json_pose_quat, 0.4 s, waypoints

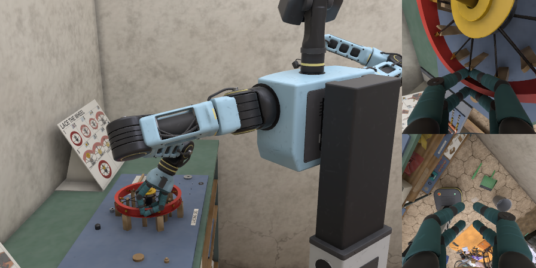R 332 -340 333, 0 0 -100, 0 -100 0, 13, tips 19 -14 131, 19 15 131, -19 15 131, -19 -14 131. L 352 371 87, 12 54 -83, -40 -74 -54, 0, tips 18 7 129, 19 -8 130, -19 -5 128, -19 6 129. Base. Camera -688 904 683, 77 -56 -30, -59 -81 -2
{"right": {"position": [0.332, -0.340, 0.333], "rotation": [0.000, -1.000, -0.002, 0.001], "gripper": 0.013, "thumb": [0.019, -0.014, 0.131], "index": [0.019, 0.015, 0.131], "middle": [-0.019, 0.015, 0.131], "ring": [-0.019, -0.014, 0.131]}, "left": {"position": [0.352, 0.371, 0.087], "rotation": [0.289, -0.933, 0.215, 0.005], "gripper": 0.000, "thumb": [0.018, 0.007, 0.129], "index": [0.019, -0.008, 0.130], "middle": [-0.019, -0.005, 0.128], "ring": [-0.019, 0.006, 0.129]}, "base": [0.000, 0.000, 0.000]}

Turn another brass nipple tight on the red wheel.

{"right": {"index": [0.019, 0.014, 0.131], "middle": [-0.019, 0.014, 0.130]}, "left": {"rotation": [0.287, -0.933, 0.217, 0.007], "thumb": [0.018, 0.003, 0.128], "index": [0.019, 0.003, 0.125], "middle": [-0.019, 0.002, 0.126], "ring": [-0.019, -0.001, 0.126]}}
